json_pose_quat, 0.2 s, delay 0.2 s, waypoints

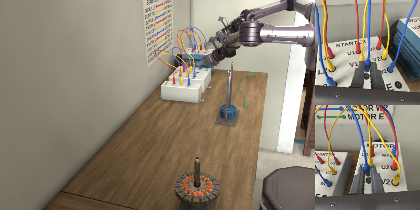R 665 -271 191, 83 15 -53, 18 -98 0, 11. L 663 -73 133, 82 -29 -50, -33 -94 0, 11. Base. Camera 271 1537 667, 34 -84 -43, -93 -36 -5
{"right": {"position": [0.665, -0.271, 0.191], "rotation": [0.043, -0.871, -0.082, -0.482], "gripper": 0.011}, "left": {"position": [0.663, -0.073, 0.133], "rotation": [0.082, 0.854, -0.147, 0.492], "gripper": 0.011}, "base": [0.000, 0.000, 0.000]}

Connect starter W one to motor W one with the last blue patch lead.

{"right": {"position": [0.665, -0.271, 0.173], "rotation": [0.047, -0.871, -0.087, -0.481], "gripper": 0.000}, "left": {"position": [0.663, -0.073, 0.115], "rotation": [0.086, 0.856, -0.151, 0.488], "gripper": 0.000}}
